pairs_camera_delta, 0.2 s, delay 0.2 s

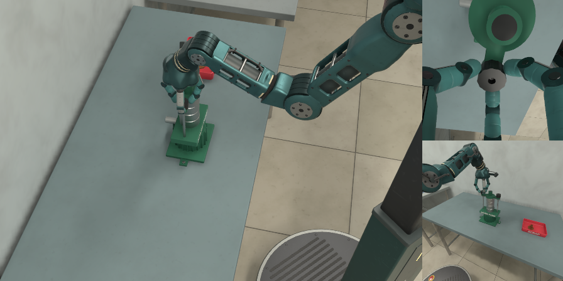R -77 -105 1481, 0 61 79, 84 43 -33, 31, tips 0 -24 153, 20 12 153, -21 12 153. Base. Camera 1363, 0 -61 -79

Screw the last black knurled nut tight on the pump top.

position x=+0 y=+0 z=+0 rotation rx=-0.1 ry=+22.8 rz=+29.6 grip=-21 thumb thumb_x=+0 thumb_y=+30 thumb_z=-18 index index_x=-36 index_y=-20 index_z=-27 middle middle_x=+36 middle_y=-21 middle_z=-27 | base forward=+0 left=+0 turn_left=+0.0
